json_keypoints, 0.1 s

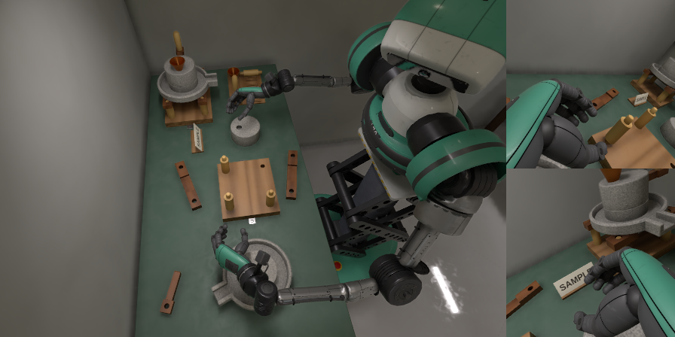R 477 -321 144, 60 51 -62, 67 -74 5, 39, tips 15 20 124, 21 74 126, 4 73 125, -12 74 121, -27 76 109. L 547 147 156, -24 -86 -44, -95 29 -5, 36, tips 15 -21 125, 21 -72 125, 4 -72 125, -12 -73 122, -28 -75 110. Base. Camera 548 490 976, -10 -55 -83, -98 17 0
{"right": {"points": [404.1, -381.9, 217.9, 456.9, -299.4, 142.5, 496.4, -343.0, 145.4], "thumb": [14.8, 19.9, 124.2], "index": [21.3, 74.2, 125.7], "middle": [3.9, 73.5, 125.1], "ring": [-12.3, 74.0, 121.2], "little": [-27.1, 76.1, 109.3]}, "left": {"points": [576.0, 251.1, 208.5, 520.0, 155.7, 154.2, 573.4, 139.2, 156.9], "thumb": [14.9, -21.2, 124.7], "index": [20.8, -72.4, 125.4], "middle": [3.9, -71.9, 124.8], "ring": [-12.4, -72.6, 121.6], "little": [-27.9, -75.0, 109.5]}, "base": [0.0, 0.0, 0.000]}

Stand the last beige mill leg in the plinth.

{"right": {"points": [396.9, -411.3, 232.5, 447.1, -341.4, 143.8, 482.7, -388.5, 146.5], "thumb": [14.9, 20.2, 124.3], "middle": [3.9, 73.1, 125.0], "ring": [-12.3, 74.1, 121.2], "little": [-27.2, 76.3, 109.3]}, "left": {"points": [576.0, 251.1, 208.5, 520.1, 155.7, 154.2, 573.4, 139.3, 156.9], "thumb": [14.7, -21.3, 124.7], "index": [20.8, -72.3, 125.4], "middle": [3.9, -71.8, 124.8], "ring": [-12.4, -72.7, 121.6], "little": [-27.9, -75.5, 109.5]}}
